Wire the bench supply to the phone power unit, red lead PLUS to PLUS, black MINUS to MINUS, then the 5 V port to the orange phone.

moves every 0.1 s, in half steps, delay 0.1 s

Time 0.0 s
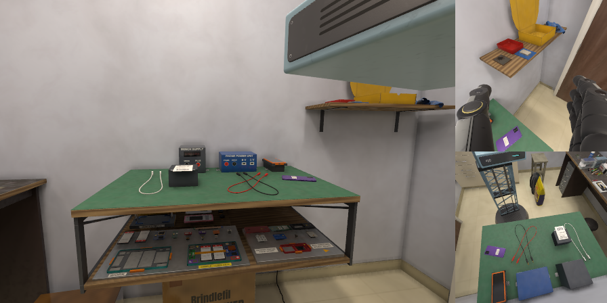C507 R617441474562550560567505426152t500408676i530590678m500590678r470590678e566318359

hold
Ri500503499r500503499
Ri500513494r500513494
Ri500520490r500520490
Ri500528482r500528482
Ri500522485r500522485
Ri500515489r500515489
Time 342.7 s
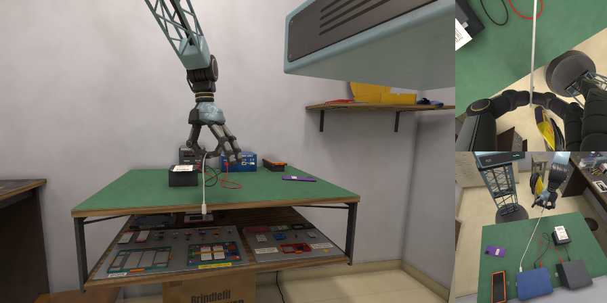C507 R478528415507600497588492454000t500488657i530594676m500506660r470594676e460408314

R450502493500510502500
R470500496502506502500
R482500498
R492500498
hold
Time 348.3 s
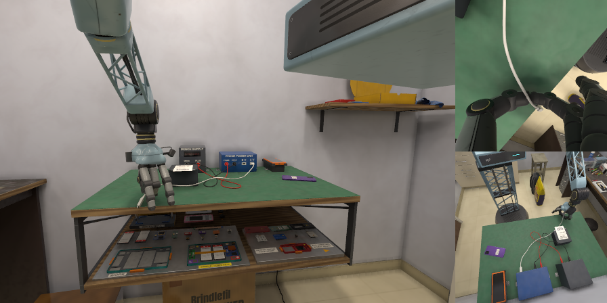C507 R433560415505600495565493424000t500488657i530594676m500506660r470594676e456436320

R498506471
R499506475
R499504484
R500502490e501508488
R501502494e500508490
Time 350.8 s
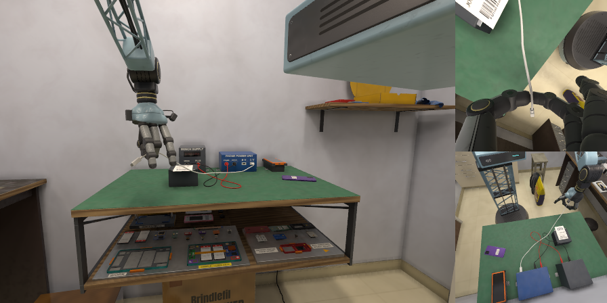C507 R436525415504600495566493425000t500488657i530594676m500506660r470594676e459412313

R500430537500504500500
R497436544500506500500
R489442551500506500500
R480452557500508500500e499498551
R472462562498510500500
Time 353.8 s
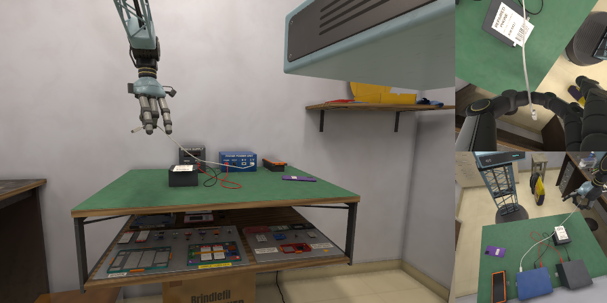C507 R432507428504600495562494422000t500488657i530594676m500506660r470594676e459407322

R535562440500486498500
R531570443500488498500
R523572450500490498500e496532462
R517576459498492500500e495540468
R511578466500492500500e494540478
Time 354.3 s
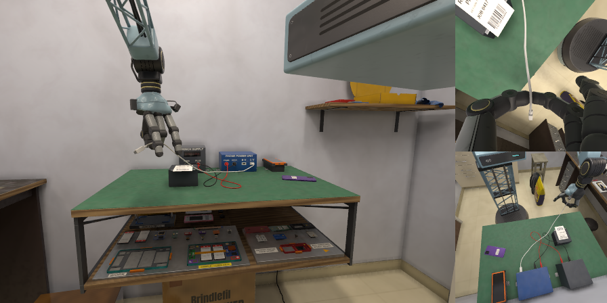C507 R440523414505600495569493428000t500488657i530594676m500506660r470594676e459411312

R507578469500494500500e495538485
R504576472500494500500e496538491
R503576474e496540491
R503572478500496500500e496542491
R502566480
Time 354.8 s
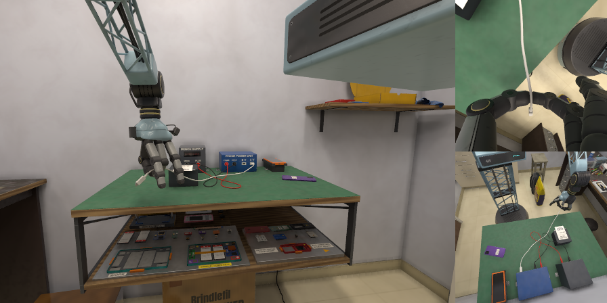C507 R441543406505600495573493432000t500488657i530594676m500506660r470594676e458421308

R501558486500498500500
R502550490
R500544492
R500542492
R499532494
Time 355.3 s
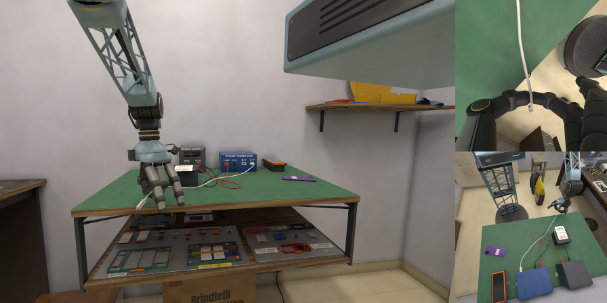C507 R442559402506600495574492434000t500488657i530594676m500506660r470594676e457431308

R501522496
R502512498
R502508498
hold
R500500500
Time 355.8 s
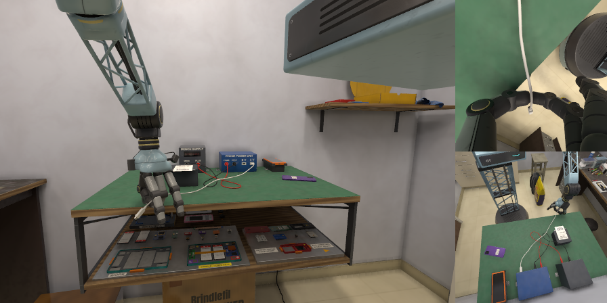C507 R442564401506600495574493434000t500488657i530594676m500506660r470594676e457433308

hold
hold
hold
Rt500502498i500502499m500496497r500502499
Rt500498500i500512494m500502499r500512494
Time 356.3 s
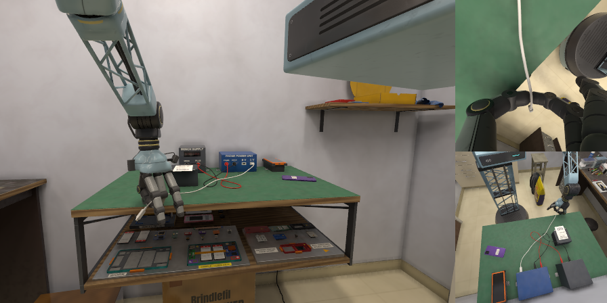C507 R442564401506600495574493434000t500488657i530594676m500506660r470594676e457433308

Rt500491501i500520489m500511500r500521488
Rt500489502i500523486m500515501r500519489
Rt500491501i500519487m500513501r500516489
Rt500494500i500512490r500513490
hold
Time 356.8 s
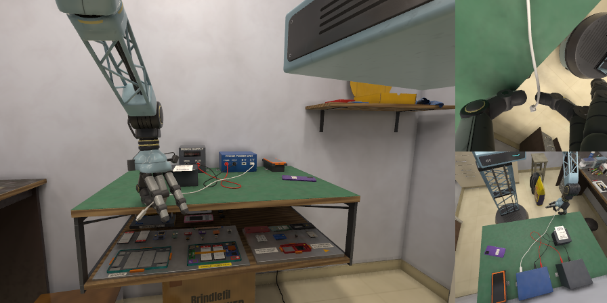C507 R442564401506600495574493434017t500479659i530618662m500519660r470616664e457433308

Ri500503497
hold
hold
hold
hold
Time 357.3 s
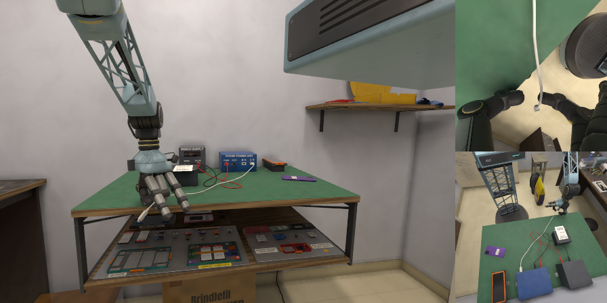C507 R442564401506600495574493434023t500476658i530625657m500522661r470625657e457433308

hold
hold
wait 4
R500496500
R500490500502500502500e502496490
R500480498503500505500e502490482
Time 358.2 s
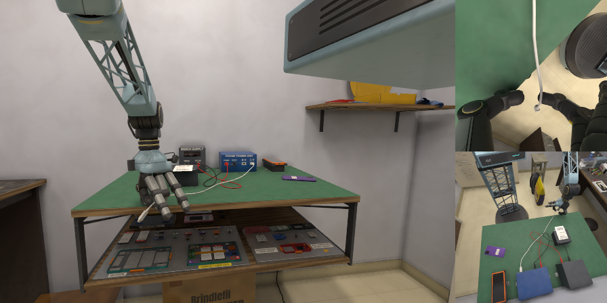C507 R442564401506600495574493434023t500476658i530625657m500522661r470625657e457433308

R503472497505500505500
R501466496505500505500
R503478497503500505500
R498482500503500503500
R500488500
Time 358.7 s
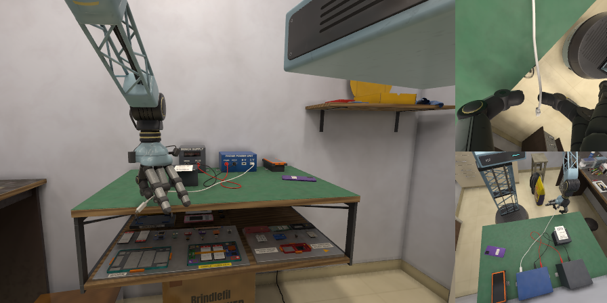C507 R442557401501600499575498433023t500476658i530625657m500522661r470625657e458428303

R502494500502500500500
hold
hold
hold
hold
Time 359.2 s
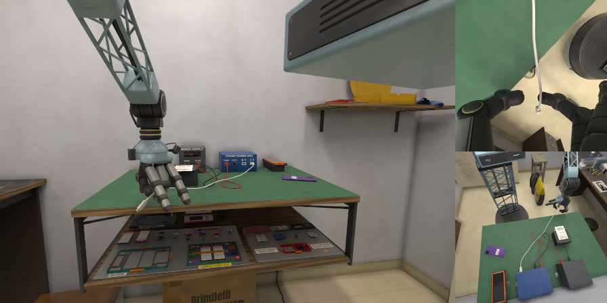C507 R442556401501600500575500433023t500476658i530625657m500522661r470625657e458427302

Re500472518
Re501446535
Re503432546
Re504434548
Re506438550
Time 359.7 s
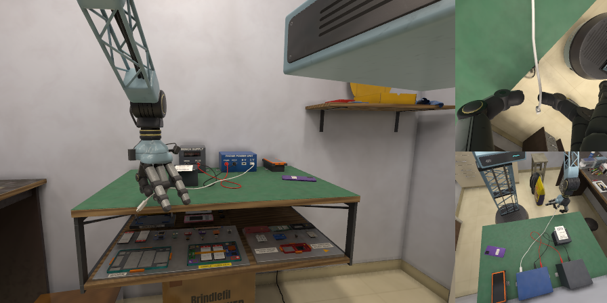C507 R442556401500600500575500433023t500476658i530625657m500522661r470625657e458419308

R500498500e508442551
Re510446551
Re511450553
Re513452556
Re515454556
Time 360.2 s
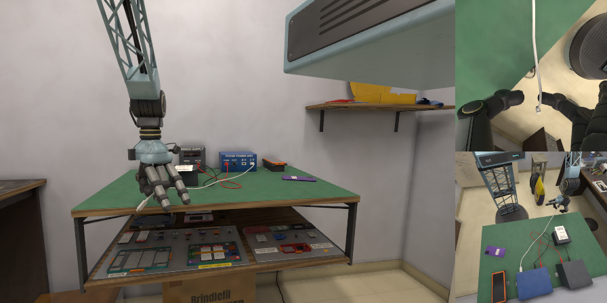C507 R442556401500600500575500434023t500476658i530625657m500522661r470625657e460404322

Re515458554
Re517462555
Re517466553
Re518470551
R502498500e517472547
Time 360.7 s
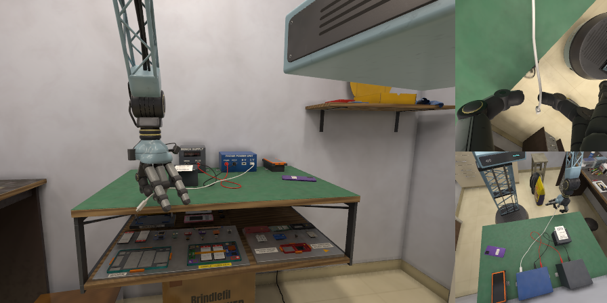C507 R442556401500600500575500434023t500476658i530625657m500522661r470625657e465392338

Re517476547
hold
hold
hold
hold
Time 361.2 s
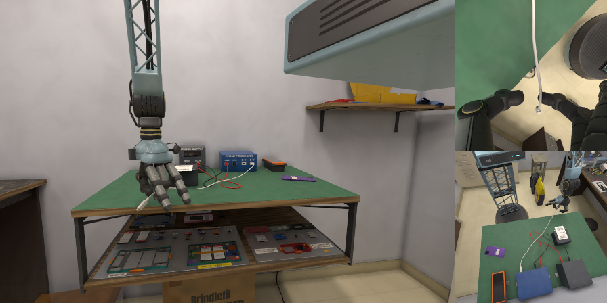C507 R442556401501600500575500434023t500476658i530625657m500522661r470625657e468389344

hold
hold
R498500500
R492504500502500502500
R484510501503502503500
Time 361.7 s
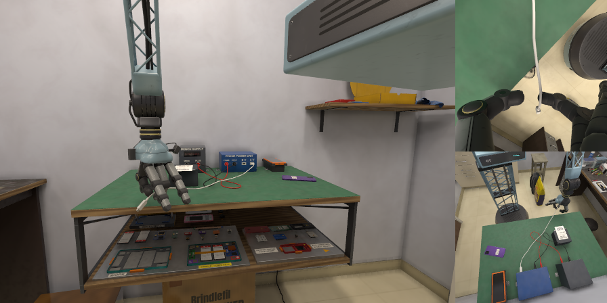C507 R441556401500600500575500433023t500476658i530625657m500522661r470625657e467389344

R473516500505504505500
R468522497507504506500
R475528495517500508500
R481530492526498512500
R488528489534496513500
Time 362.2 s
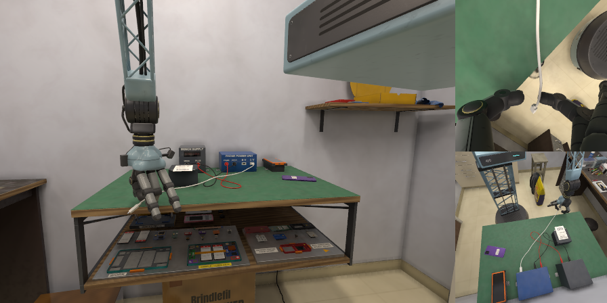C507 R435561401496600507573507432023t500476658i530625657m500522660r470625657e465393342

R494526489536494512500
R498524489537492510500
R500522490537492508500e505508544
R500520490535490508500e494522517
R499520487536488506500e484536486
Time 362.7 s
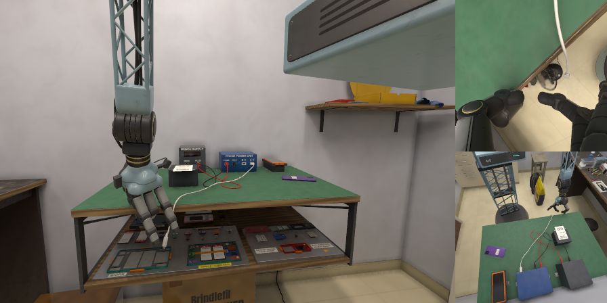C507 R433568399485591539575536445023t500476658i530625657m500522660r470625657e466395347

R501520488536488506500e478546460
R502520490536488506500e475556446
R502518490536486506500
R503518488536486504500
R507516487536484504500
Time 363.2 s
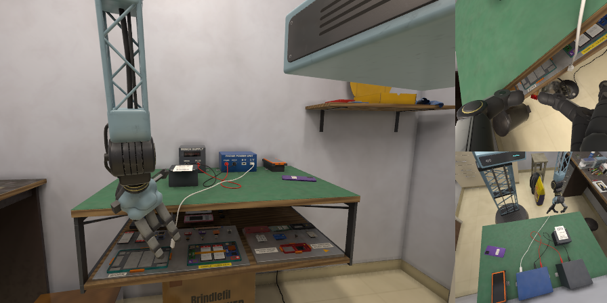C507 R433572397476576560578552465023t500476658i530625657m500522660r470625657e461405338

R510514484534484503500
R514512483534482503500
R516510483534482503500
R518508481532480503500
R518506483532482503500
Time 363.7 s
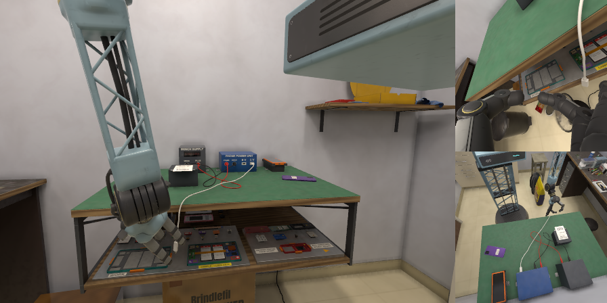C507 R435575393462553576580560498023t500476658i530625657m500522660r470625657e457427316

R515506487526486502500
R511506488518490502500
R505502495512492503500
R505502497508496502500
hold
